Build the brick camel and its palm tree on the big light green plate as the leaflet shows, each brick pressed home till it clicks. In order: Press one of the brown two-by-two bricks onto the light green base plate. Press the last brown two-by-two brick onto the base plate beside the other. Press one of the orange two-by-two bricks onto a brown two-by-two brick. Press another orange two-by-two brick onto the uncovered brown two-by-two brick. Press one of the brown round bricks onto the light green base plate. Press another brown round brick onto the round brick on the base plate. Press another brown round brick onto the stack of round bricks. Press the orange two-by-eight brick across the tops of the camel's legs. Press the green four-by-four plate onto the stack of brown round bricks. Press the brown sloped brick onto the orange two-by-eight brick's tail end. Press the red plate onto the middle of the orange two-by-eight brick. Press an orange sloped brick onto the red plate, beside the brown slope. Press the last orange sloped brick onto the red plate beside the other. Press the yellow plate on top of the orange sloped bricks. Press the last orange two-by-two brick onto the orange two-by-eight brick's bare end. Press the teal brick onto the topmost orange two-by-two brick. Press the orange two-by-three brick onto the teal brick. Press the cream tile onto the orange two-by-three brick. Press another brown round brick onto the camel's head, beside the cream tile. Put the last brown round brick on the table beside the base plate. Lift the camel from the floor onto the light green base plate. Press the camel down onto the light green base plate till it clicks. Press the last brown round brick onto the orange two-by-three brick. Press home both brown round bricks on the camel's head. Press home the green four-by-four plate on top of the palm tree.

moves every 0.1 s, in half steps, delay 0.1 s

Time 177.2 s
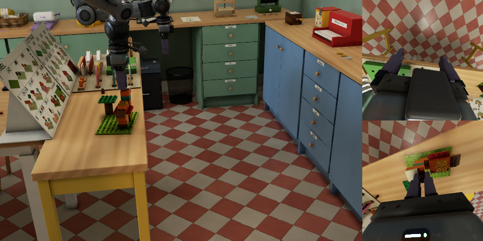C523 R441625614500600500494500400015e402517564 L476627754500600500508500400094e386580762

hold
R499500501
R499496501
R500494500
hold
R500500500
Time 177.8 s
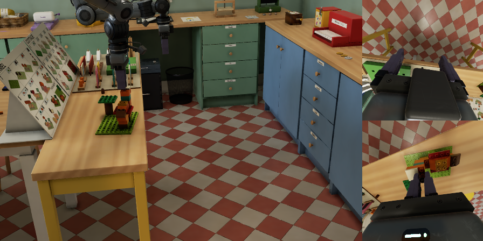C523 R441624614500600500494500400015e402517564 L476627754500600500508500400094e386580762

hold
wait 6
R501504501
R501506501
R500508500
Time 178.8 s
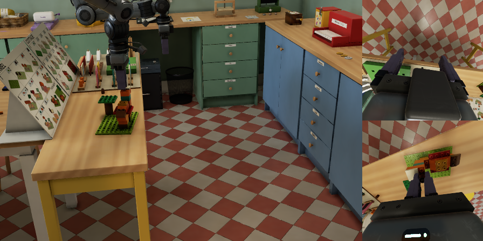C523 R441625614500600500494500400015e402518564 L476627754500600500508500400094e386580762

R500510500
R500514500
R500514500
hold
